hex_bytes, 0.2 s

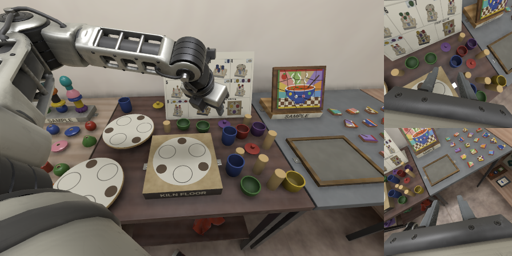R 486 180 5, 16 77 62, 97 0 -25, 44. L 64 274 389, 34 83 44, 79 0 -61, 46. Base. Head 32 43. Camera 472, 0 68 74, 100 0 0

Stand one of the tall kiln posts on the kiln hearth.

8008008008008008009938C39C694C7E87C082094E800800800800800
